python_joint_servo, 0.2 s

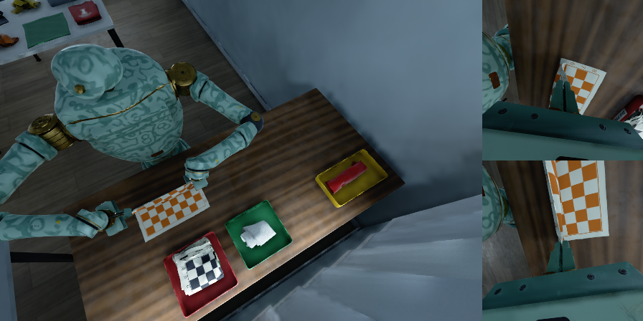R joints 114 54 -113 121 -95 84 -54, 385 -192 136, -24 22 -94, 97 3 -24, 2. L joints 81 36 -73 117 132 -118 28, 386 100 134, -25 -15 -96, 97 -3 -24, 2. Torso joints 255. Base. Camera 757 117 1005, -37 21 -91, 50 87 0
right.servo_j([1.983, 0.945, -1.970, 2.110, -1.657, 1.457, -0.950])
right.gripper.move(0.002)
left.servo_j([1.407, 0.622, -1.282, 2.034, 2.304, -2.051, 0.492])
left.gripper.move(0.002)
torso.move(0.255)
base.move(0.000, 0.000, 0.000)

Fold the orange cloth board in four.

right.servo_j([1.942, 0.905, -1.983, 2.015, -1.642, 1.462, -1.016])
right.gripper.move(0.003)
left.servo_j([1.374, 0.598, -1.282, 1.942, 2.288, -2.055, 0.430])
left.gripper.move(0.003)
